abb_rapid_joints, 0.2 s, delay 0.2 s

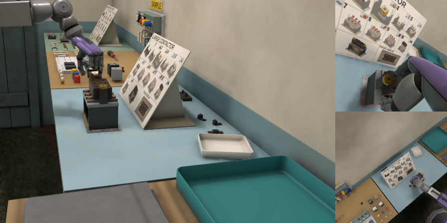R joints -36 93 80 -23 -69 46, 601 335 157, -7 0 -100, 99 -11 -7, 25, tips 15 19 122, 14 80 123, 6 36 87, -8 31 78, -18 33 70. Torso joints 683. Base. Camera 958 -906 479, -6 94 -34, 99 8 5
MoveAbsJ [-36.2,93.3,79.5,-23.4,-69.2,46.1], vmax, fine, tool0;
g_MoveTo 24.6;
Set_thumb [14.8,18.6,121.7];
Set_index [14.2,80.2,122.7];
Set_middle [6.5,36.1,86.5];
Set_ring [-8.5,31.4,78.1];
Set_little [-18.3,32.6,70.1];
Set_torso [683.2];
Set_base [0.0,0.0,0.0];

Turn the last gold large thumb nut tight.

MoveAbsJ [-36.7,93.3,69.3,-23.6,-69.6,46.7], vmax, fine, tool0;
g_MoveTo 9.9;
Set_thumb [14.8,18.4,121.7];
Set_index [14.9,71.4,122.7];
Set_middle [6.4,36.2,86.6];
Set_ring [-8.2,31.2,77.0];
Set_little [-18.0,32.8,70.6];
